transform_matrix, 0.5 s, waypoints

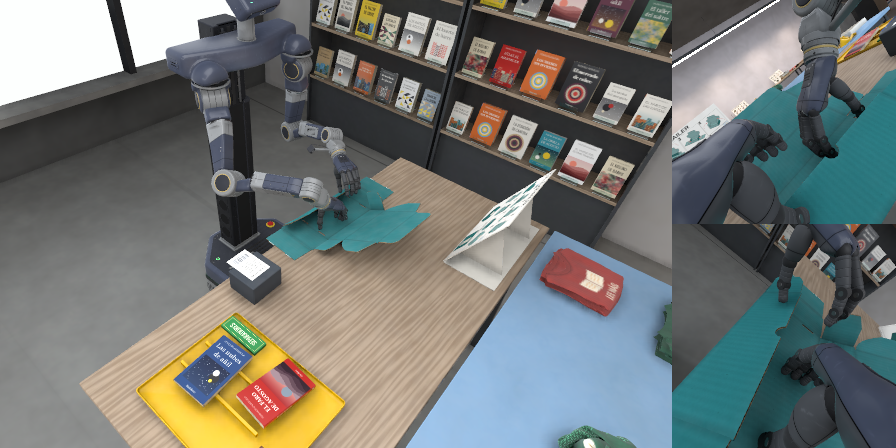R 530 -87 17, 1 0 -100, 7 100 0, 74, tips 15 2 125, 21 91 125, 3 93 125, -12 91 122, -27 93 108. L 500 36 72, 43 -25 -87, -76 43 -49, 72, tips 16 -4 124, 21 -90 125, 4 -91 125, -12 -92 122, -28 -93 108. Base. Camera 1273 -1070 1088, -44 61 -66, 77 63 7
right matrix: -0.998 0.068 0.011 0.530 0.068 0.998 0.003 -0.087 -0.011 0.004 -1.000 0.017; gripper: 0.074; thumb: 0.015 0.002 0.125; index: 0.021 0.091 0.125; middle: 0.003 0.093 0.125; ring: -0.012 0.091 0.122; little: -0.027 0.093 0.108
left matrix: -0.492 -0.757 0.430 0.500 -0.870 0.427 -0.245 0.036 0.002 -0.495 -0.869 0.072; gripper: 0.072; thumb: 0.016 -0.004 0.124; index: 0.021 -0.090 0.125; middle: 0.004 -0.091 0.125; ring: -0.012 -0.092 0.122; little: -0.028 -0.093 0.108
base: 0.000 0.000 0.000

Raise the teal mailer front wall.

right matrix: -0.998 0.063 0.002 0.527 0.063 0.998 -0.003 -0.088 -0.002 -0.003 -1.000 0.007; gripper: 0.076; thumb: 0.015 0.000 0.124; middle: 0.006 0.092 0.126; ring: -0.012 0.092 0.122
left matrix: -0.548 -0.638 0.542 0.453 -0.837 0.421 -0.350 0.037 -0.005 -0.645 -0.764 0.096; gripper: 0.067; thumb: 0.013 -0.009 0.124; little: -0.028 -0.094 0.108
